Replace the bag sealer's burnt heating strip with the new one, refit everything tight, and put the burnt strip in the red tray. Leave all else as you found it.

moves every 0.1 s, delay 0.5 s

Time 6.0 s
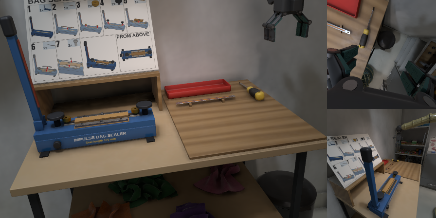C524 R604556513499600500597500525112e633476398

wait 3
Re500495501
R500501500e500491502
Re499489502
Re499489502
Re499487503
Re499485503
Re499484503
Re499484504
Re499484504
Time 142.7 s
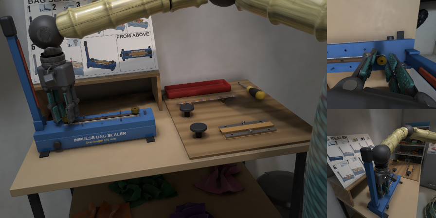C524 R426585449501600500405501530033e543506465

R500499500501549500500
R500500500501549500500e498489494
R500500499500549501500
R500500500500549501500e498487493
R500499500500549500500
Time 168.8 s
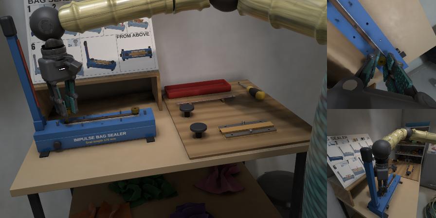C524 R429579449500600500424500435020e546510468

R557500509499536499500e553490515
R558500510500537499500e555492513
R558500510500537500500e555492510
R558500509499537500500e557494508
R558500509499537499500e556497506
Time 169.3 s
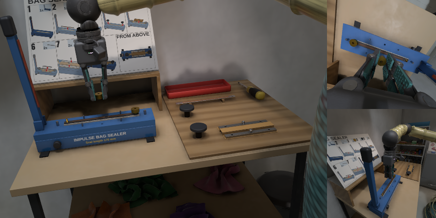C524 R454572453499600500401499485020e568501477

R557502509499537499500e556500504
R555505509500536499500e554502502
R552512508500533499500e550507501
R548521508500530499500
R543529508500528499500
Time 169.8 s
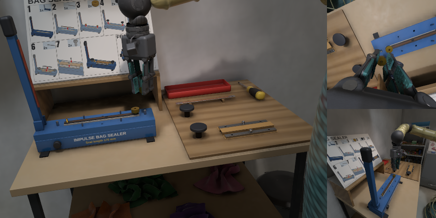C524 R486571459499600500415499553020e600497484

R541533507500527500500
R540533506500526500500e539522499
R538532506500524500500
R531529505500520500500
R521523503500514500500
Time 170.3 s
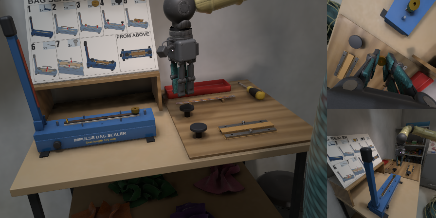C524 R514579464499600500462499593020e629499486

R511518501500508499500
R504513499
R501508500
R500504500
hold
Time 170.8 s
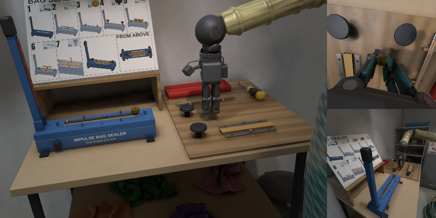C524 R534596468499600500506500600020e649510485

hold
R500502500500500500515
hold
hold
hold
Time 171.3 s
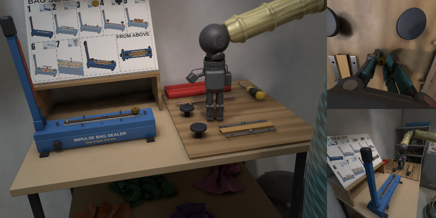C524 R536601468500600500510500599020e651512485

R499497499
R499493499
R496486499500504500500e500499500
R490477498500512500500
R480471496500523500500
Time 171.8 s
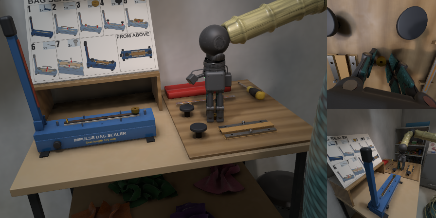C524 R536602468500600500510500599035e651512485

R469466494500535500500
R462464492500544500500e463473501
R459463492500547500500e460472499
R458467492500548500500e458471497
R458473492500549501500e459472495
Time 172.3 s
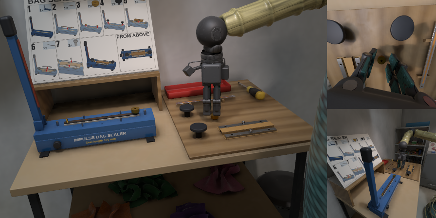C524 R533594467500600500523500597035e650510485

R458482492500549501500e458476494
R458491493501549501500e457479493
R458497493501549501500e456481492
R458499493500549501500e456483491
R459501492500548501500e457485489
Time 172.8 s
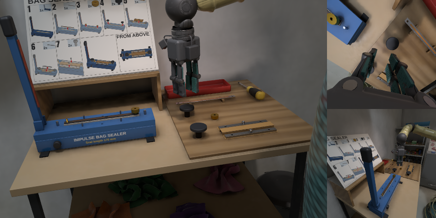C524 R512575463500600500589500546035e630495484

R462504493500545501500e459487488
R468505494500538501503e465490489
R478505496501527501500e476495493
R488505498501515501500e487498496
hold
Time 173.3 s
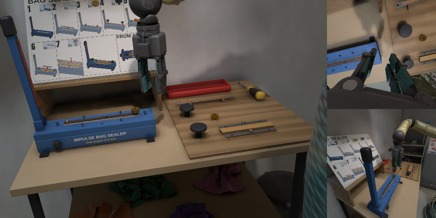C524 R488572459500600500589500455035e605483480

R499500500500501501500
hold
hold
R500504499500500500497
R500509499
